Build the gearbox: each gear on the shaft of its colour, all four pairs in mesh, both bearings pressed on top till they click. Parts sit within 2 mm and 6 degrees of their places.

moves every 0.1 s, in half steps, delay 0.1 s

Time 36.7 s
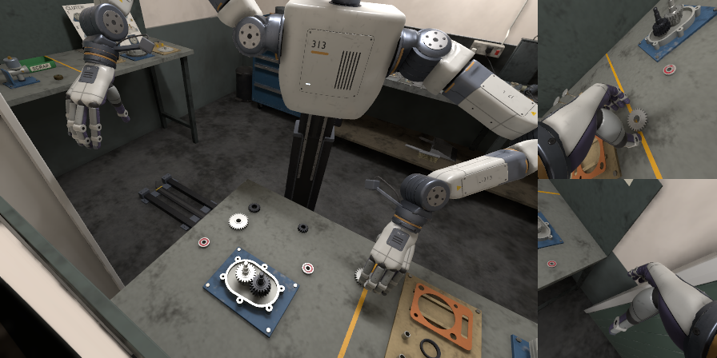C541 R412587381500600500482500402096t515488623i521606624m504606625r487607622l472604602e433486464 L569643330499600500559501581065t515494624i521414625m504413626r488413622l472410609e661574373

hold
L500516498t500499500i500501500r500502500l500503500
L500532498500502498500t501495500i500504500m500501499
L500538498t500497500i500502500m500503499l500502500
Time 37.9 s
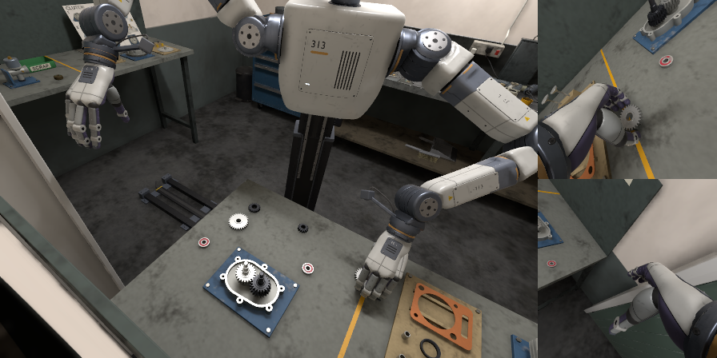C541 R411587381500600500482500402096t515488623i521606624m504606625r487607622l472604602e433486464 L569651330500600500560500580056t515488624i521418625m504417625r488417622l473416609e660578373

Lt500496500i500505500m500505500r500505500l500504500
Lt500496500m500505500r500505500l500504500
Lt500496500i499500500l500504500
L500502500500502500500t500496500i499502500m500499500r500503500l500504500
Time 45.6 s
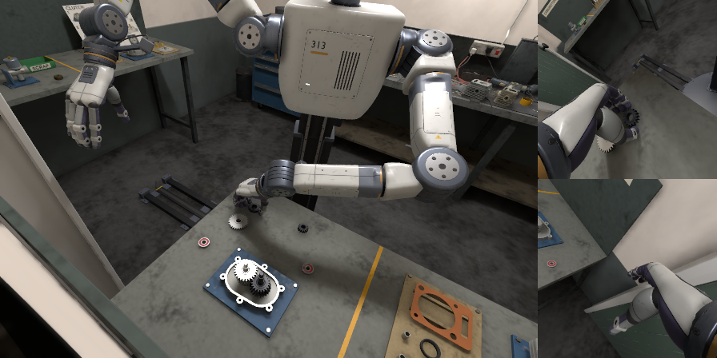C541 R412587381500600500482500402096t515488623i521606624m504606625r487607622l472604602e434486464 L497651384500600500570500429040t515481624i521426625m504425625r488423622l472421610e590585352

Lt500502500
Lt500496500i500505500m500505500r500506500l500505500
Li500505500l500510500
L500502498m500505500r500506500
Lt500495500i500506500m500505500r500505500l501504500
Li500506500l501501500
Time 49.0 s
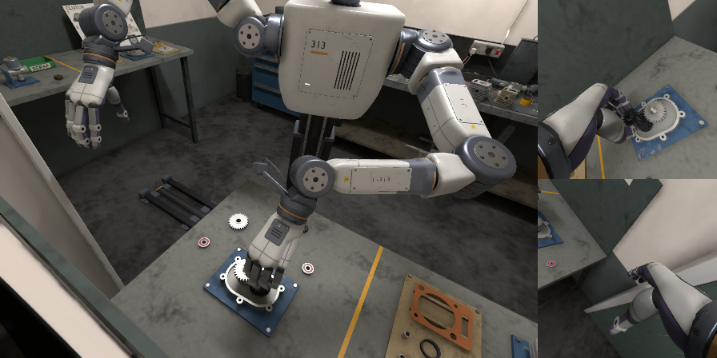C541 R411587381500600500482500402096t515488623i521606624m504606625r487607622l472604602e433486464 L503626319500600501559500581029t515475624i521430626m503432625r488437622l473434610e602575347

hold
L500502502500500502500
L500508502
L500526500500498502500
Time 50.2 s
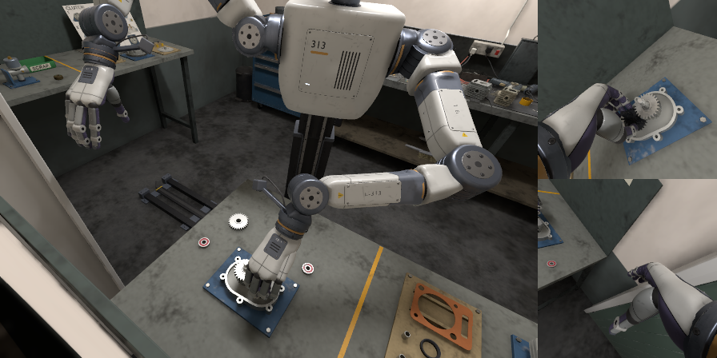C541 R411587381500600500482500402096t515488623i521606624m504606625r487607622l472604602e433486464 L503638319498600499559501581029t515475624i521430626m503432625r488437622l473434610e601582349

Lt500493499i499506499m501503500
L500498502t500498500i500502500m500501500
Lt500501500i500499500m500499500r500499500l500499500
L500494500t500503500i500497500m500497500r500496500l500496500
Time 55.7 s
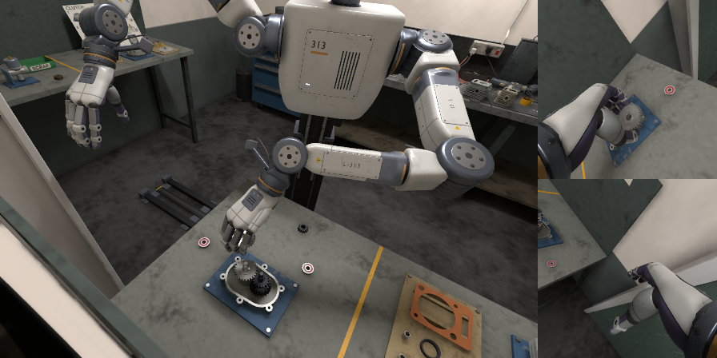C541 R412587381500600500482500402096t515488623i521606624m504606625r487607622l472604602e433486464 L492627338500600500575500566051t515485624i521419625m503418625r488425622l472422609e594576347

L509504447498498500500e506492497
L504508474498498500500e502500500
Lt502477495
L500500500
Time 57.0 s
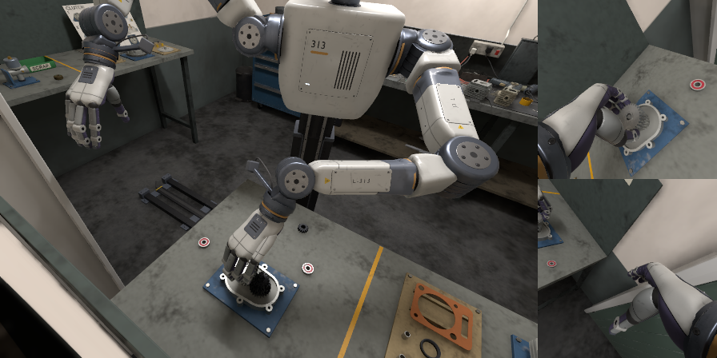C541 R411587381500600500482500402096t515488623i521606624m504606625r487607622l472604602e433486464 L494631326501600498574500568052t515485624i521418626m504418626r488425622l472422609e595576348

L500516500t501478496i500514498m500509498
hold
L500502500
hold
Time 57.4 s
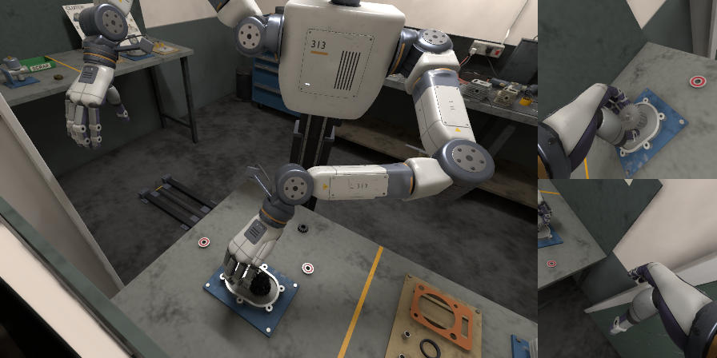C541 R411587381500600500482500402096t515488623i521606624m504606625r487607622l472604602e433486464 L494635325501600498574500568052t515485624i521419625m504418625r488425622l472422609e595578348

hold
Lt501489499i500507500m500504500
Lt500499500i499500500m500501500
L500498500t500502500i500498500m500498500r500498500l500498500
L500494502t500504500i500496500m500496500r500495500l500495500
L502478502t500508500i500494500m500493500r500489500l500489500e503486494
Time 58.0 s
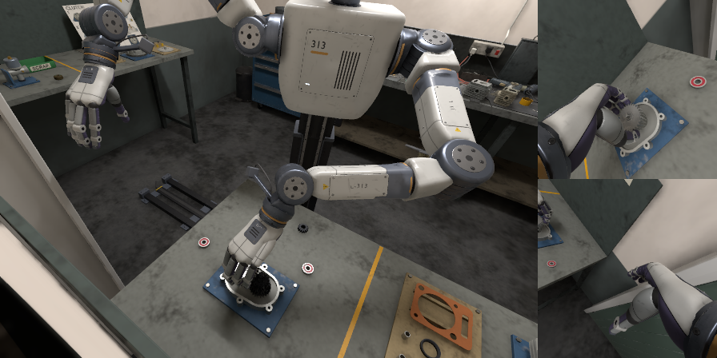C541 R411587381500600500482500402096t515488623i521606624m504606625r487607622l472604602e433486464 L494634325501600498574500568055t514487624i521417626m504417626r488424622l472422609e595578348

L507460507m500495500r500490500e512474489
L528456528500494500500t501504500i500499500m500499500
L551462554500488500500i500501500
L569482572502486502500t501499500
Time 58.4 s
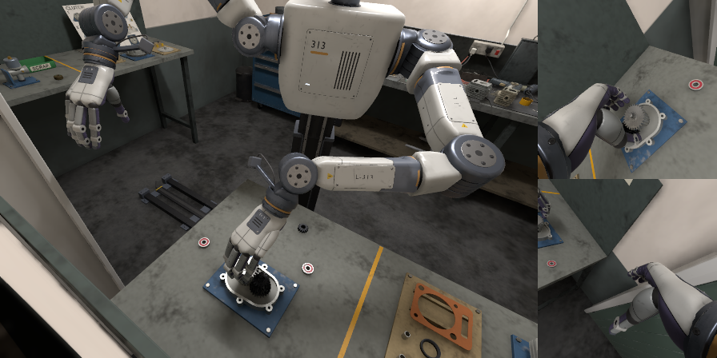C541 R411587381500600500482500402096t515488623i521606624m504606625r487607622l472604602e433486464 L496628328501600498573501569067t514494624i521412626m504411626r488414622l472411609e598574347

L576500579502484500500t500499500
L580516582502484500500e557522512
L578524581502484500500e552524515
L574534579502484500500e548532521
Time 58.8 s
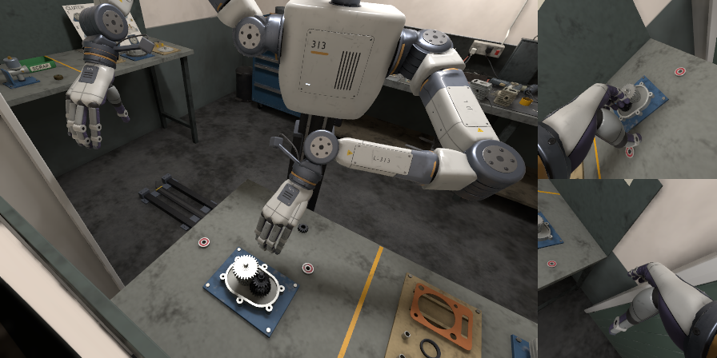C541 R412587381500600500482500402096t515488623i521606624m504606625r487607622l472604602e433486465 L512626344500600498564501576065t515493624i521413626m504413626r488413622l472411609e610578348

L574542579502484498500
L567548570502486498500
L558552561502488500500
L540552544502492500500
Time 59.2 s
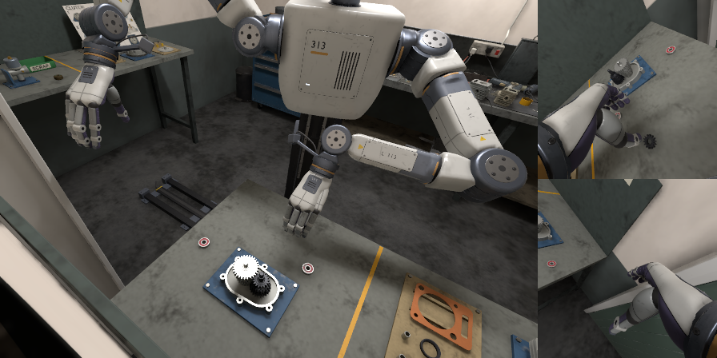C541 R412587381500600500482500402096t515488623i521606624m504606625r487607622l472604602e433486465 L527634361500600499555501583065t515493624i521413626m504413626r488413622l472411609e620586354

L523544525500496498500e514520516
L509526509500498498500
hold
hold
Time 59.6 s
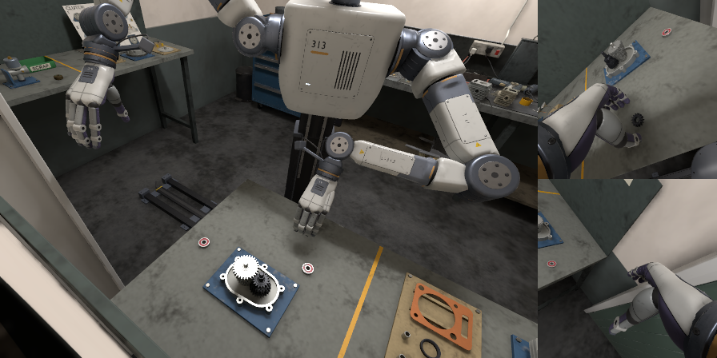C541 R412587381500600500482500402096t515488623i521606624m504606625r487607622l472604602e433486464 L533643367500600500552500586065t515493624i521413626m504413626r488413622l472411609e624591358

hold
L500502500t500494500i500505500m500506500r500506500l500506500
L500506500t500488500i500511500m500512500r500512500l500512500
L500508500t500488500i500511500m500512500r500512500l500511500
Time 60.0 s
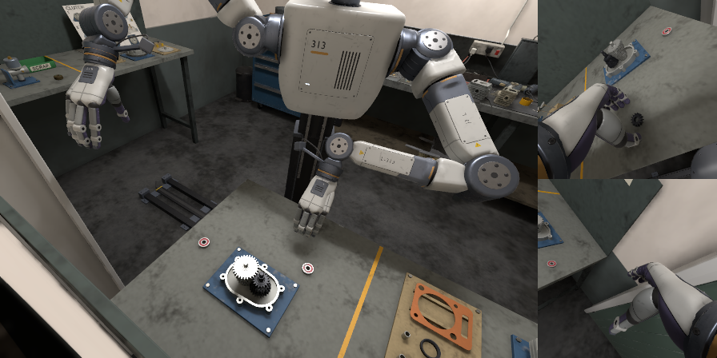C541 R412587381500600500482500402096t515488623i521606624m504606625r487607622l472604602e433486464 L533644367500600500551500586060t515491624i521415626m504416626r488416622l473415610e624591358

L500508500t500498500i500501500m500501500r500505500l500504500
L500508500t501488498i499506499m500503499r500503500l500503500
L500508500t500498500i500504500m500503500
L500506500t500497500
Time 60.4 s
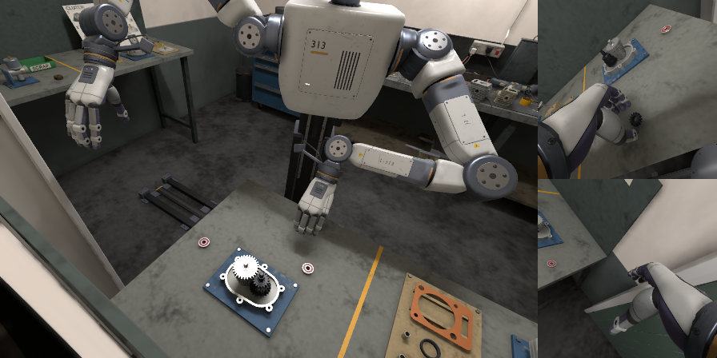C541 R411587381500600500482500402096t515488623i521606624m504606625r487607622l472604602e433486464 L533645367500600500551500586041t515479624i521424625m504423625r488425622l472423609e624592359

L500508500t500492499i500506499m500504499
L500510500t500501501i500501500m500501500
L500514500t500502500i500499500
L500520500
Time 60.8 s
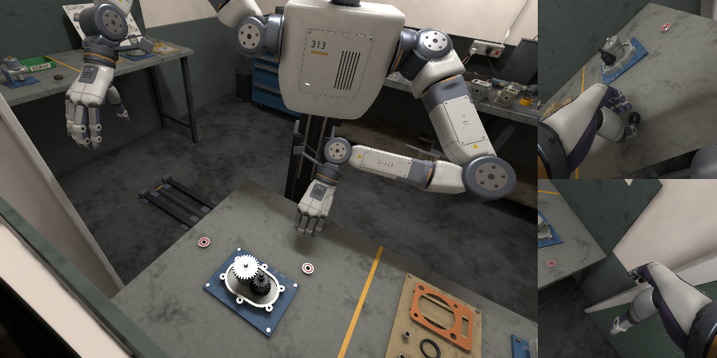C541 R411587381500600500482500402096t515488623i521606624m504606625r487607622l472604602e433486464 L533647367500600500552500586030t516474624i521430625m504428625r488426622l472425609e624593359

L500524500
L500516500
hold
Lm500499500
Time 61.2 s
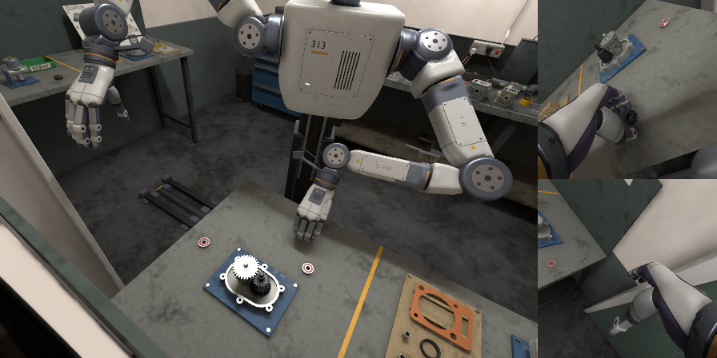C541 R412587381500600500482500402096t515488623i521606624m504606625r487607622l472604602e433486464 L533651367500600500551500586037t515480624i521427625m504427625r488426622l472425609e625594360

hold
Lt500496500i500505500m500505500r500505500l500505500
Lt500491500
Lt500496500r500505500
Lt500497500i500506500m500505500r500505500l500505500
Lt500497500r500505500
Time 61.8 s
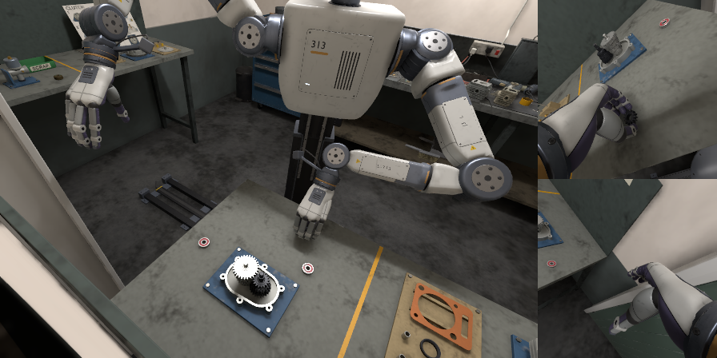C541 R411587381500600500482500402096t515488623i521606624m504606625r487607622l472604602e433486464 L533651367500600500551500586028t515474624i521430626m504432625r488431622l472429609e625594361

Li500506500
L500502502502502500500t500499499i500502499m500501499r500505500l500505500
Lt500495499i500504499m500502499
Lt501490497i500506498m500503498
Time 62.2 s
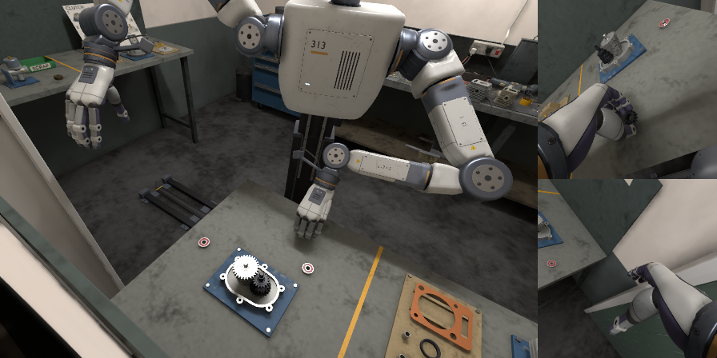C541 R411587381500600500482500402096t515488623i521606624m504606625r487607622l472604602e433486464 L533651367500600500552500586026t515474624i521432626m504434626r488435622l472433609e625594360

L502502500t501489498m500503499
Li500507499m500504499r499501500l500501500
L500500500t500491498
L500496500500502500500
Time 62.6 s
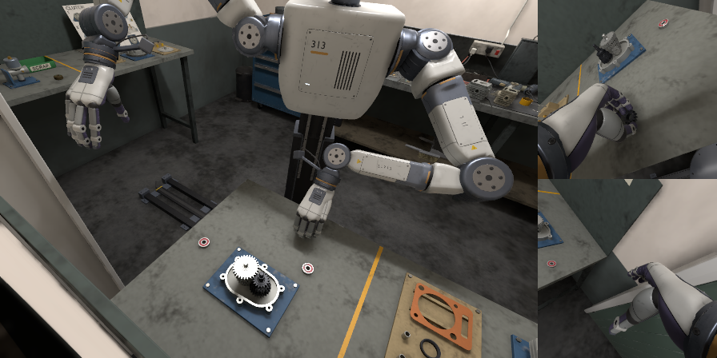C541 R411587381500600500482500402096t515488623i521606624m504606625r487607622l472604602e433486464 L533651367500600500552500585024t516472624i521433625m504434625r488439622l472437609e625594361

L500482498i499507498
L497466494e494480485
L483452475
L470446455
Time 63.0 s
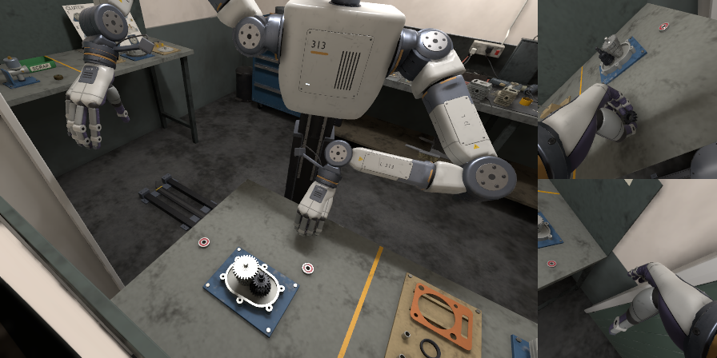C541 R412587381500600500482500402096t515488623i521606624m504606625r487607622l472604602e433486464 L533647367500600500553500585023t515472624i521434626m504434625r487439622l472438609e625592359

L457444433500502500500
L448446422500504500500e462456468
L443450413e460454468
L442454411500502500500e457460474
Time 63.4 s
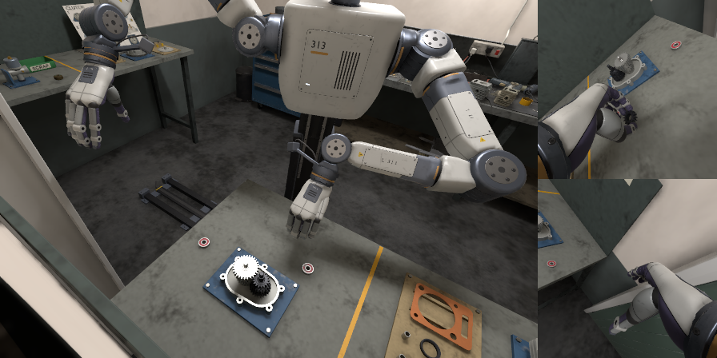C541 R412587381500600500482500402096t515488623i521606624m504606625r487607622l472604602e434486464 L525636354500600500554500584023t515472624i521434625m504434625r487439622l472438609e619584353

L442460409500502500500e457466478
L444466411498504500500e454468482
L444472411e452472485
L447480416e451478489
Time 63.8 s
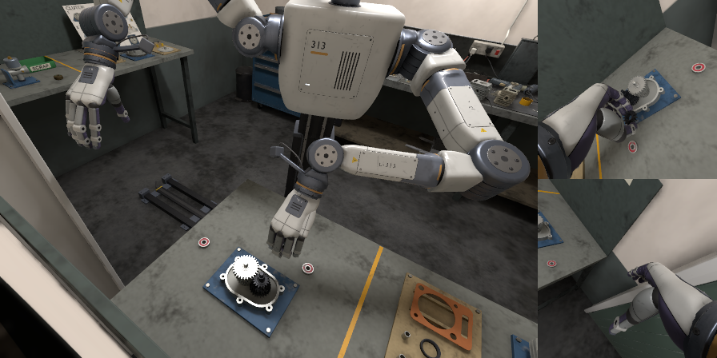C541 R412587381500600500482500402096t515488623i521606624m504606625r487607622l472604602e434486464 L512627335500600501556499583023t515472624i521434625m504434625r487439622l472438609e610577348

L458496436500502502500
L472508458
L487508478
L497504494
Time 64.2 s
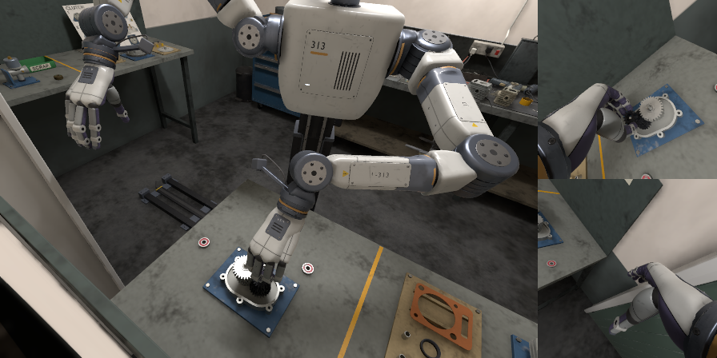C541 R411587381500600500482500402096t515488623i521606624m504606625r487607622l472604602e434486464 L503625320500600501557499582023t515472624i521434625m504434625r487439622l472438609e601574346

hold
hold
L500504500500502498500
L500508500
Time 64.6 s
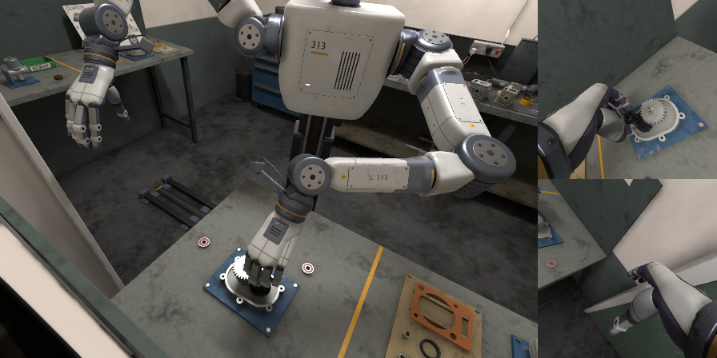C541 R412587381500600500482500402096t515488623i521606624m504606625r487607622l472604602e434486465 L503626320500600500557500582023t515472624i521434625m504434625r487439622l472438609e601574346

L500518502500502498500
L500528502
L500528500
L500522500
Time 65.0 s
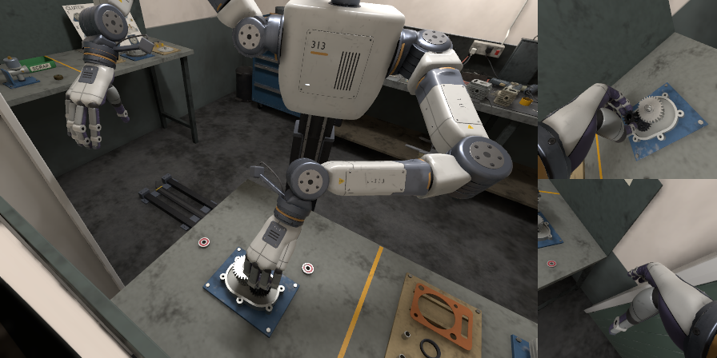C541 R411587381500600500482500402096t515488623i521606624m504606625r487607622l472604602e434486465 L503629320501600501558499581023t515472624i521434625m504434625r487439622l472438609e600576347

L500518500
L500520502
L500512502
hold
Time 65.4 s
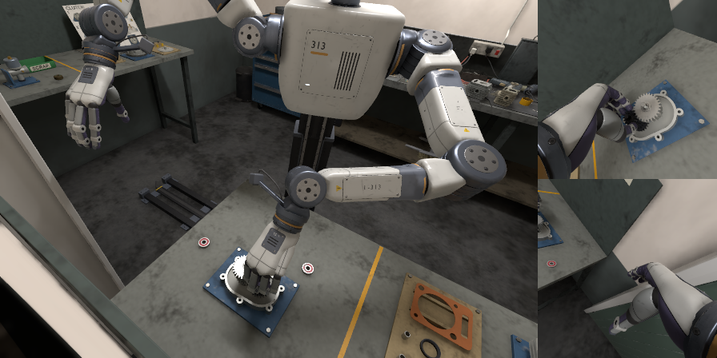C541 R411587381500600500482500402096t515488623i521606624m504606625r487607622l472604602e434486465 L503633320501600500558499581023t515472624i521433625m504434625r487439622l472438609e600578348

hold
Lt500493498i500504499
L500498500t500498500i500501500m500501500
Lt500501500i500499500m500499500r500499500l500499500
L500494500t500503500i500497500m500497500r500496500l500496500
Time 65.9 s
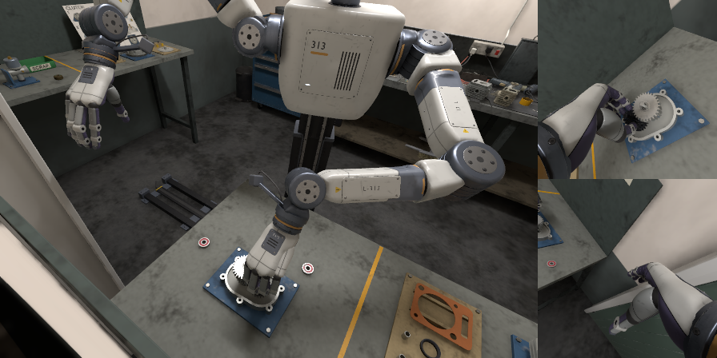C541 R412587381500600500482500402096t515488623i521606624m504606625r487607622l472604602e434486465 L503634320501600501558499581024t515472624i521433626m504434626r487439622l472438609e600578348

L497478504t500505500i500495500m500495500r500494500l500494500
L490462511500504500500t501508500i500492499m500491499r500488500l499486500
L463468531500514500500i500495500m500493500r500489500l500488500e477480495
L434484555500524502500t500504500m500496500e452488499
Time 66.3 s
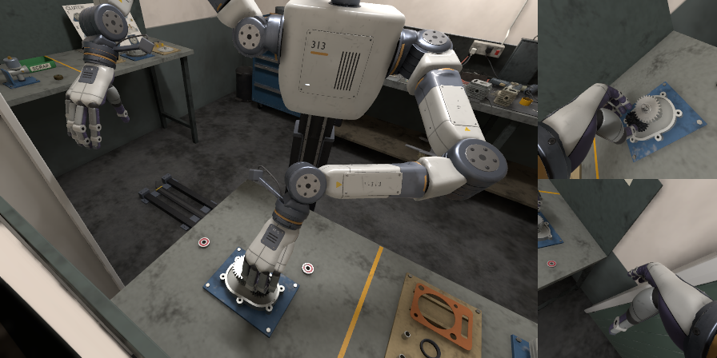C541 R412587381500600500482500402096t515488623i521606624m504606625r487607622l472604602e434486465 L502630321501600501559499581034t515477624i521428626m504429626r487433622l472431610e599576347

L415504571500528500500e436502507
L413518575500530500500e431512515
L415528573500530502500e431514519
L417534571500530502500
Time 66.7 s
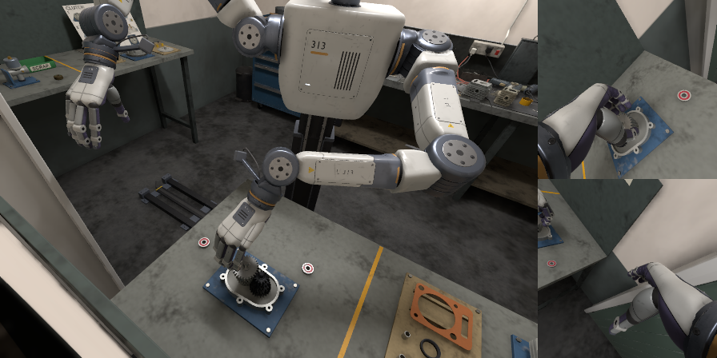C541 R411587381500600500482500402096t515488623i521606624m504606625r487607622l472604602e434486464 L486630334501600500574499568041t515481624i521425626m503425626r487425622l472423609e587576348

L422540566500528502500
L429542559500524500500
L450542543500518500500e455530532
L468536528500510502500e476536529
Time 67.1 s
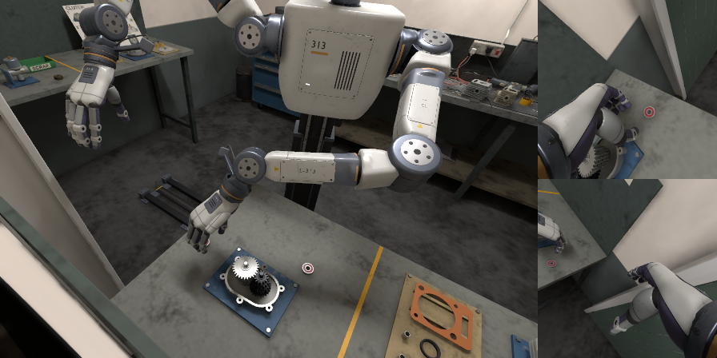C541 R412587381500600500482500402096t515488623i521606624m504606625r487607622l472604602e434486464 L470637347500600500585500553041t515481624i521425626m503425626r487425622l472422609e572580354

L486522512500504502500e491528519
L497506504
hold
hold
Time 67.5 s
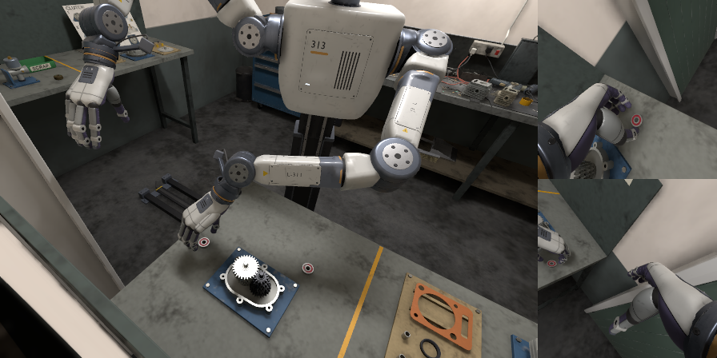C541 R412587381500600500482500402096t515488623i521606624m504606625r487607622l472604602e434486464 L464643352500600500588500547041t515481624i521425626m503425626r487425622l472422609e569585358

L500518500i500501500m501501500r501502500l501503500
L500534498t501495500i500503500m501502500
L500540500t500497501m500503500
L500534500t500496500i500503500m500502500r500501500
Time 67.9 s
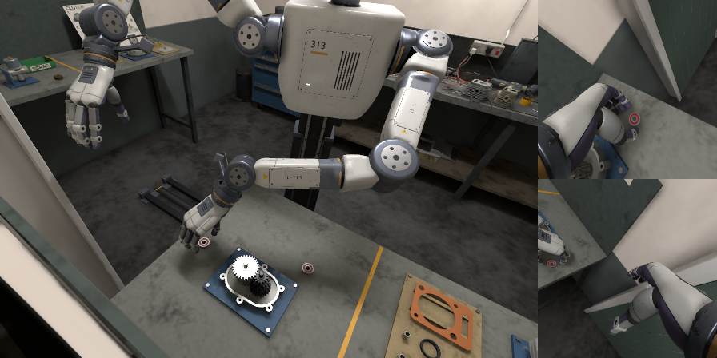C541 R411587381500600500482500402096t515488623i521606624m504606625r487607622l472604602e434486464 L464647352500600500588500547040t515481624i521426626m504425626r488426622l473425609e569587359

L500520500t499500500i500501500
Lt500501500
Li500499500
hold
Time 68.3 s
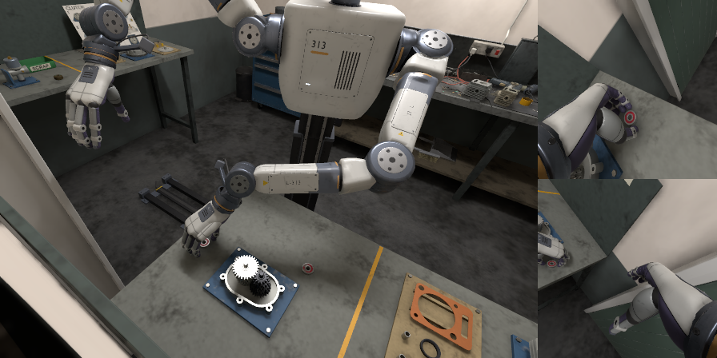C541 R412587381500600500482500402096t515488623i521606624m504606625r487607622l472604602e433486464 L464651352500600500588500547035t515478624i521429626m504427625r488427622l473425609e568589361

Lt500495500i500505500m500505500r500505500l500504500
hold
L500504500m500505500r500505500
Lt500494500i500506500m500505500r500504500l500505500
Lt500497499i500503499m500501499
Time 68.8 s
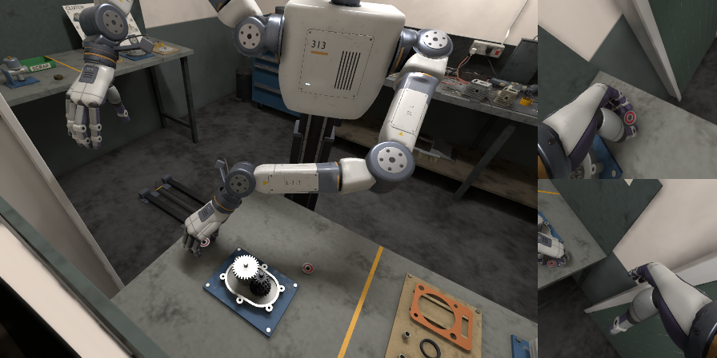C541 R412587381500600500482500402096t515488623i521606624m504606625r487607622l472604602e433486464 L464651352500600500588500547029t515476625i521431626m504432625r488432622l473429609e568589361

L502504500t501492498i500506498m500502499
Lt501489497i500507498m500503499r500505500l500505500
hold
L500502500500498500500
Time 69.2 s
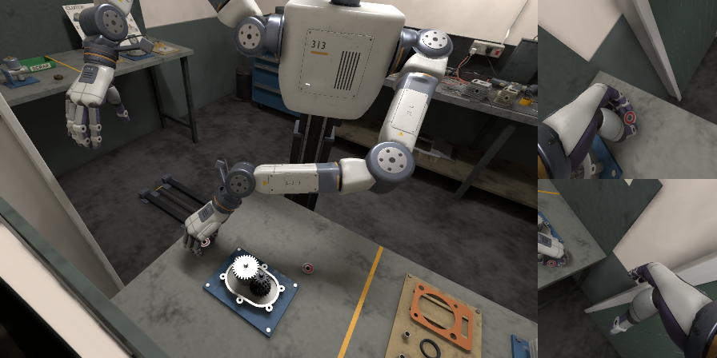C541 R412587381500600500482500402096t515488623i521606624m504606625r487607622l472604602e433486464 L464651352500600500588500547025t515474624i521434625m504434625r488435622l473434609e568589361

hold
L500500500m500503499
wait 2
L500500500500498500500
L500496500
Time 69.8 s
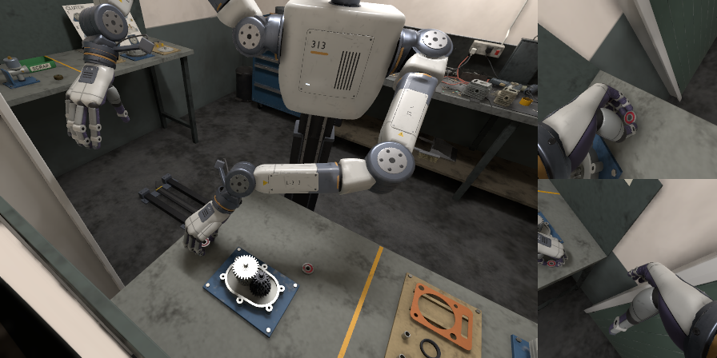C541 R412587381500600500482500402096t515488623i521606624m504606625r487607622l472604602e434486464 L464651352500600500588500548024t515473624i522434625m504434625r488439622l473437609e568589361

L503478496
L510460489500498500500
L532444472500494500500
L555434453500490500500e554466459
